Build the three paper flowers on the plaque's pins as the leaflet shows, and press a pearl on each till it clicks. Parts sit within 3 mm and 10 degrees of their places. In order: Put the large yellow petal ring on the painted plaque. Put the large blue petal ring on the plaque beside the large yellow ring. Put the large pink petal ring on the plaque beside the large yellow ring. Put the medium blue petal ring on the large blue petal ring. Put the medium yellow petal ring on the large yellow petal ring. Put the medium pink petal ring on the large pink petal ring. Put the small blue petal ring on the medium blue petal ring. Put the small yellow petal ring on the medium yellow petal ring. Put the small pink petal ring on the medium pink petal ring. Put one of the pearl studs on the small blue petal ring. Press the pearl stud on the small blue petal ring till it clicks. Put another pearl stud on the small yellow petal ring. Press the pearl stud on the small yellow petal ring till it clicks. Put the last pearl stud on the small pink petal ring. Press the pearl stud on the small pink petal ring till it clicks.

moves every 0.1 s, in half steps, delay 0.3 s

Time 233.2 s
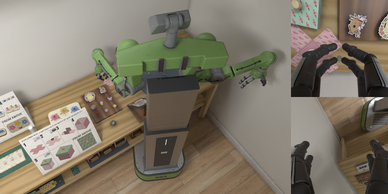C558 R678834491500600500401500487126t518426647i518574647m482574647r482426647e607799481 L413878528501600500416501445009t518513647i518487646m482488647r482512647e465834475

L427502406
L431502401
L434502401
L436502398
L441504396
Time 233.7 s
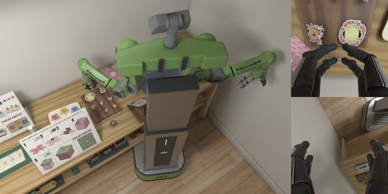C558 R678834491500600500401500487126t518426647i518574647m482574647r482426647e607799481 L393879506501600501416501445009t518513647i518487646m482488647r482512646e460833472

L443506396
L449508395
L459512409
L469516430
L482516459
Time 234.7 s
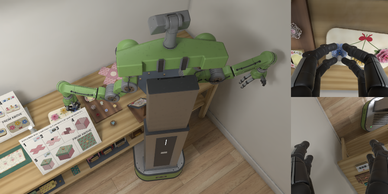C558 R678834491500600500401500487126t518426647i518574647m482574647r482426647e607799481 L372883467500600500416500445009t518513647i518487646m482488647r482512647e448830465

Lm500503498
hold
L500506500
L500516500m500503499
L500518500
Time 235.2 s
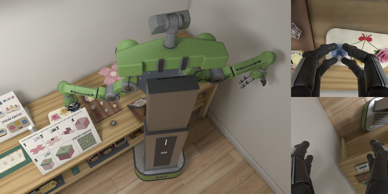C558 R678834491500600500401500487126t518426647i518574647m482574647r482426647e607799481 L372883467500600500416500445009t518513647i518487646m482488646r482512647e448831465

L500512500
L500506500r500497499
hold
L500502500
hold
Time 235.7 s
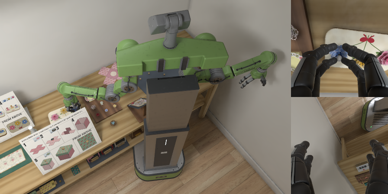C558 R678834491500600500401500487126t518426647i518574647m482574647r482426647e607799481 L372886467500600500416500445009t518513647i518487646m482487646r482512647e448831465

hold
L498500499
Lm500504500
L501502498
hold
hold
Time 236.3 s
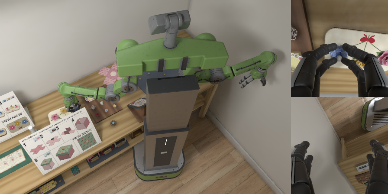C558 R678834491500600500401500487126t518426647i518574647m482574647r482426647e607799481 L371887467500600500416500445009t518513647i518487646m482487646r482512647e448831465

hold
Lm500504498
hold
hold
Lm500503498
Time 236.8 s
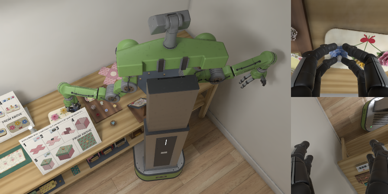C558 R678834491500600500401500487126t518426647i518574647m482574647r482426647e607799481 L372887467500600500416500445009t518513647i518487646m482488647r482512647e448831465

hold
hold
hold
hold
Lm500503499
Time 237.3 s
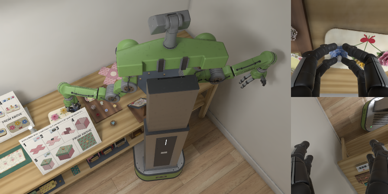C558 R678834491500600500401500487126t518426647i518574647m482574647r482426647e607799481 L372887467500600500416500445009t518513647i518487646m482488646r482512647e448831465

Lr500497498
hold
hold
Lr500497499
L502502501
hold
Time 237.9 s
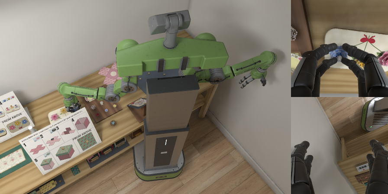C558 R678834491500600500401500487126t518426647i518574647m482574647r482426647e607799481 L372887467500600500416500445009t518513647i518487646m482488646r482512646e448831465

hold
Lm500503500
hold
hold
hold
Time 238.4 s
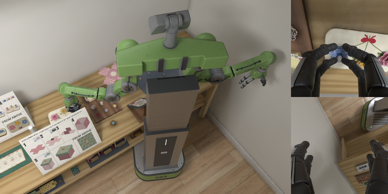C558 R678834491500600500401500487126t518426647i518574647m482574647r482426647e607799481 L372887467500600500416500445009t518513647i518487646m482488646r482512646e448831465

Lr500497500
hold
hold
Lm500503498
L501502498
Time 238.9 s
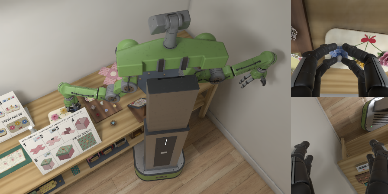C558 R678834491500600500401500487126t518426647i518574647m482574647r482426647e607799481 L372887467500600500416500445009t518513647i518487646m482488647r482513647e448831465

L501504498
L500504500m500502499
L500504500r500496498
L500504500
hold
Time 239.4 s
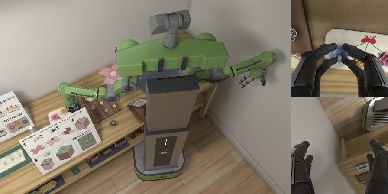C558 R678834491500600500401500487126t518426647i518574647m482574647r482426647e607799481 L372888467500600500416500445009t518513647i518487646m482488646r482512647e448832465

hold
hold
Lt500502500i500498500m500500499r500500499
Lm500499499
Lr500501499
Lm500499500
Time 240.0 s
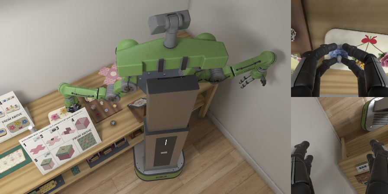C558 R678834491500600500401500487126t518426647i518574647m482574647r482426647e607799481 L372888467500600500416500445010t518513647i518487646m482487646r482512646e448832465

L500498500r500501500
L500494497m500499501
L500492497r500501501
hold
Lr500501501
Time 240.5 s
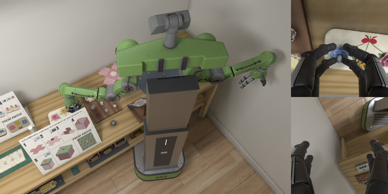C558 R678834491500600500401500487126t518426647i518574647m482574647r482426647e607799481 L372888467500600500416500445013t518515647i518486646m482486646r482513646e448832465

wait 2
Lt500495500i500504500m500505500r500495500
hold
Lt500499500i500501500m500501500r500498500
Lt500496499i500506498m500507498r500493498
Lt500499500i500502500m500501500r500499500
Lr500499500
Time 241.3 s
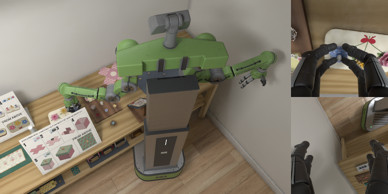C558 R678834491500600500401500487126t518426647i518574647m482574647r482426647e607799481 L372887467500600500416500445006t518510647i518488646m482489647r482511647e448831465

L500502500
L500504500
L500506500r500501500
L501506498
L501506498
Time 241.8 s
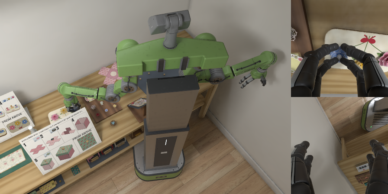C558 R678834491500600500401500487126t518426647i518574647m482574647r482426647e607799481 L372887467500600500416500445003t518509647i518490646m482490646r482509647e448831465

hold
L500502500
L500498500
L500490500r500501501
L500482500
L500482500
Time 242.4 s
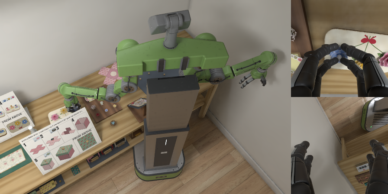C558 R678834491500600500401500487126t518426647i518574647m482574647r482426647e607799481 L372888467500600500416500445003t518510647i518490646m482491646r482510646e448832465

L501490498r500499500
hold
hold
hold
L506488515t500506500i500494500m500495500r500505500
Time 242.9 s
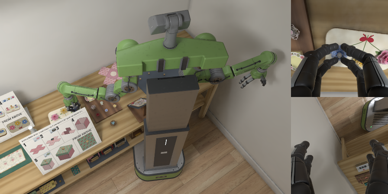C558 R678834491500600500401500487126t518426647i518574647m482574647r482426647e607799481 L372885467500600500416500445003t518510647i518490646m482490647r482510647e448831465

L516476534t500511500i500489500m500489500r500511500
L531476562t500512500i500488500m500488500r500512500
L545484584501500498500
L552490595t500503500m500496500
L555492597
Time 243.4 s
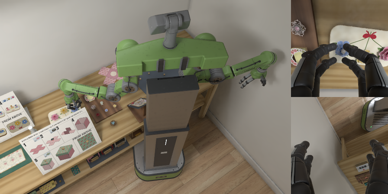C558 R678834491500600500401501487126t518426647i518574647m482574647r482426647e607799481 L375881474500600500416499445021t518519647i518482646m482482647r482518647e451831467

L556496596
L557498594
L560498594
L564496592
L567496589
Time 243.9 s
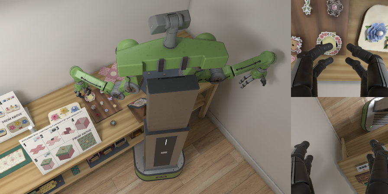C558 R678834491500600500401500487126t518426647i518574647m482574647r482426647e607799481 L390879499500600500416499445028t518522647i518478646m482478647r482522647e460833471

L568496587
L572494586
L574492580
L578492578
L581490575
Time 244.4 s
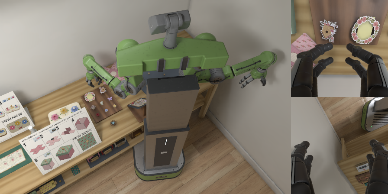C558 R678834491500600500401500487126t518426647i518574647m482574647r482426647e607799481 L408878523500600499416499445028t518522647i518478646m482478647r482522647e465834475

L585490570
L589490566
L591490560
L595490555
L598490550
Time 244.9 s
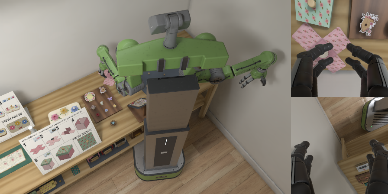C558 R678834491500600500401500487126t518426647i518574647m482574647r482426647e607799481 L430876542499600500416499445028t518522647i518478646m482478647r482522647e469834479

L598490548
L599492543
L602496540
L603496539
L603498536
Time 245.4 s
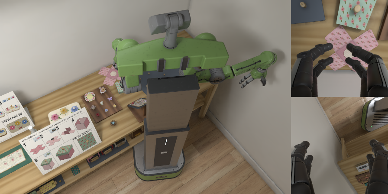C558 R678834491500600500401500487126t518426647i518574647m482574647r482426647e607799481 L456873555499600500416499445028t518522647i518478646m482478647r482522647e473834484

L604500534
L603504533
L605506533
L604506534
L603510533
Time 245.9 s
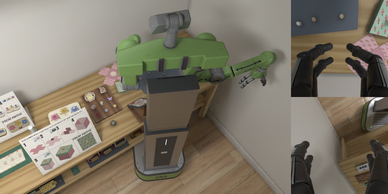C558 R678834491500600500401500487126t518426647i518574647m482574647r482426647e607799481 L484874565499600500416499445028t518522647i518478646m482478647r482522647e480833491

L603514533
L603518533
L601520535
L600524536
L598526535
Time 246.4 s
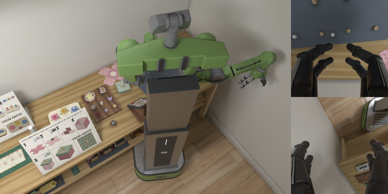C558 R678834491500600500401500487126t518426647i518574647m482574647r482426647e606799481 L512877574499600499416499445028t518522647i518478646m482478647r482522647e490830502

L594532537
L587536536
L565538528
L542534519
L516520508
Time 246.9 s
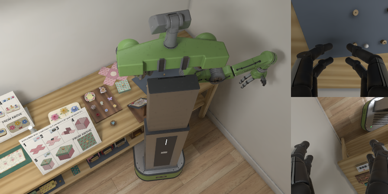C558 R678834491500600500401500487126t518426647i518574647m482574647r482426647e606799481 L537886583499600499416499445028t518522647i518478646m482478647r482522647e503819515

hold
hold
hold
hold
hold
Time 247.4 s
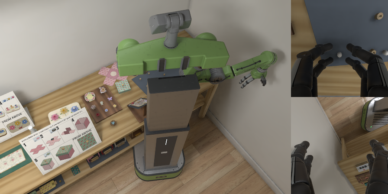C558 R678834491500600500401500487126t518426647i518574647m482574647r482426647e606799481 L543891586500600500416500445028t518522647i518478646m482478647r482522647e507815519

hold
hold
hold
L497510497t500497500i500502500m500503500r500496500
L497524497t500495500i500505500m500505500r500495500
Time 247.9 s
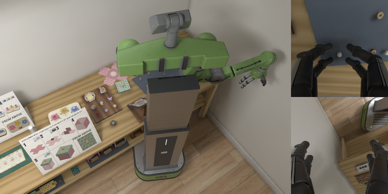C558 R678834491500600500401500487126t518426647i518574647m482574647r482426647e606799481 L543891586500600500416500445028t518522647i518478646m482478647r482522647e507815518

L497526497
L498518499t500498499i500503499m500503499r500496498
L498508499t500494498i500508498m500509497r500490497
Lt500499500i500501500m500501500r500499500
L500498497t500501501m500499501r500502501
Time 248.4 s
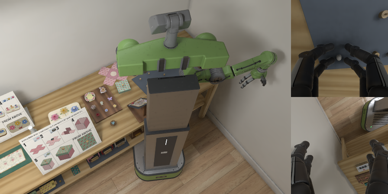C558 R678834491500600500401500487126t518426647i518574647m482574647r482426647e606799481 L543895586500600500416500445019t518517647i518482646m482483647r482518647e508813520

hold
Lt500498501i500501501m500501501r500498501
Lt500495500i500504500m500504500r500496500
Lt500498500i500502500m500502500r500498500
Lt500498499i500502499m500503499r500498499
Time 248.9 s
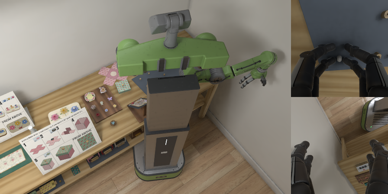C558 R678834491500600500401500487126t518426647i518574647m482574647r482426647e606799481 L543896586500600500416500445017t518517647i518484646m482484647r482516647e508813520

Lt500499500i500502500m500501500r500499500
Li500501500m500502500r500498500
Lt500499500m500501500r500498500
Li500501500r500499500
hold
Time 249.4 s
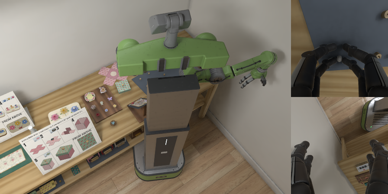C558 R678834491500600500401500487126t518426647i518574647m482574647r482426647e606799481 L543896586500600500416500445009t518512647i518487646m482487647r482513647e508813520

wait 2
L498494496m500501500
L498490496
L500486497
L498484499
L498480499m500502499r500499499
L497478497
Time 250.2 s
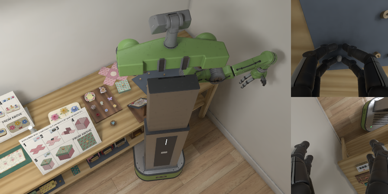C558 R678834491500600500401500487126t518426647i518574647m482574647r482426647e606799481 L543895586500600500416500445008t518512646i518488646m482487647r482513647e507814519

L498486496r500498499
Lr500498500
hold
hold
hold
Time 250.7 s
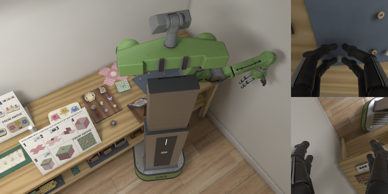C558 R678834491500600500401500487126t518426647i518574647m482574647r482426647e606799481 L543891586500600500416500445008t518512646i518488646m482488647r482513646e507815518

hold
L488478493
L475460487r500498499
L446454474m500502500
L419458459
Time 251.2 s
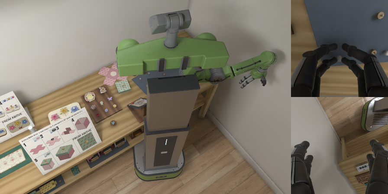C558 R678834491500600500401500487126t518426647i518574647m482574647r482426647e606799481 L543891586500600500416500445008t518512646i518488646m482488647r482513647e506816518

L400468454r500498499
L396480453
L395488454m500502499
L394492456
L392496458
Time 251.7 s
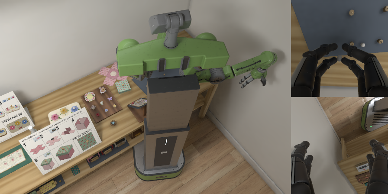C558 R678834491500600500401500487126t518426647i518574647m482574647r482426647e606799481 L525880578501600501416501445008t518512646i518488646m482488647r482512647e494828505

L391500459
L391500459
L390500461r500498500
L391502462
L390504461
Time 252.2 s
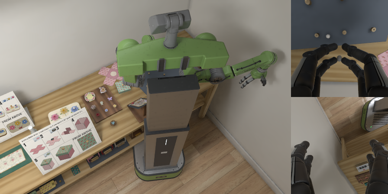C558 R678834491500600500401500487126t518426647i518574647m482574647r482426647e607799481 L498879567501600501416501445008t518512646i518488646m482488647r482512646e482834491

L388504462
L390504461m500502499
L391502459
L392502458
L392502458
